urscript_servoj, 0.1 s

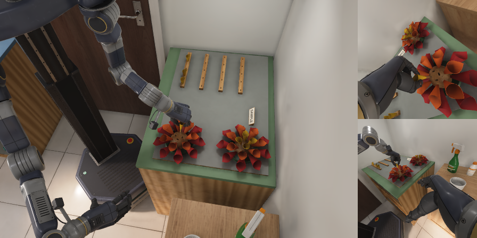R joints 17 44 -11 45 65 -104 -47, 501 -123 174, -55 42 -72, 52 85 10, 96, tips 15 -12 123, 21 106 124, 4 106 125, -13 107 122, -28 104 102. L joints 40 2 -45 107 -29 -90 36, 407 275 117, -17 11 -98, -77 -64 6, 4, tips 16 -35 123, 15 -62 125, 7 -45 63, -10 -42 56, -22 -42 51. Torso joints 698. Base. Camera 899 -103 1066, -45 34 -83, 65 76 -5
servoj([0.2889, 0.7709, -0.1961, 0.7877, 1.1406, -1.8157, -0.8163]) # right
rq_move(0) # right
set_thumb([0.015, -0.012, 0.123]) # right
set_index([0.021, 0.106, 0.124]) # right
set_middle([0.004, 0.106, 0.125]) # right
set_ring([-0.013, 0.107, 0.122]) # right
set_little([-0.028, 0.104, 0.102]) # right
servoj([0.7033, 0.0307, -0.7901, 1.8674, -0.5014, -1.5624, 0.6315]) # left
rq_move(246) # left
set_thumb([0.016, -0.035, 0.123]) # left
set_index([0.015, -0.062, 0.125]) # left
set_middle([0.007, -0.045, 0.063]) # left
set_ring([-0.010, -0.042, 0.056]) # left
set_little([-0.022, -0.042, 0.051]) # left
set_torso([0.698])
set_base([0.000, 0.000, 0.0000])

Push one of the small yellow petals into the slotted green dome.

servoj([0.6893, 0.0292, -0.8006, 1.8536, -0.5339, -1.5658, 0.6797]) # left
rq_move(255) # left
set_thumb([0.016, -0.041, 0.122]) # left
set_index([0.017, -0.055, 0.123]) # left
set_little([-0.022, -0.042, 0.050]) # left
set_base([0.000, 0.000, -0.0001])
